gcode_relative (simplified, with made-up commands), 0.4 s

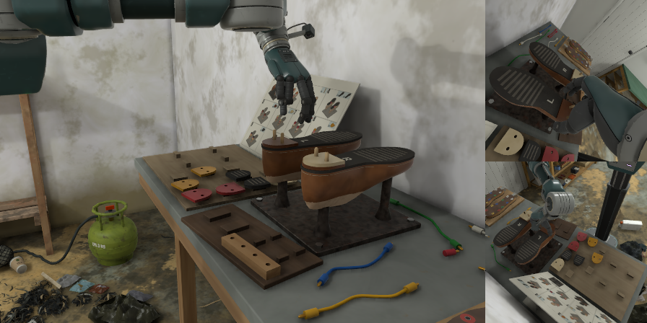R 581 -133 1037, 0 0 -100, -6 -100 0, 69, tips 15 5 125, 24 88 125, 6 89 125, -10 40 66, -22 39 60. Base. Camera 51 -860 1226, 46 83 -32, 87 -49 0

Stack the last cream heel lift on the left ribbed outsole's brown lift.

G91 G1 X30.0 Y85.1 Z-42.1 A0.0 B0.3 C-0.9 S68.6
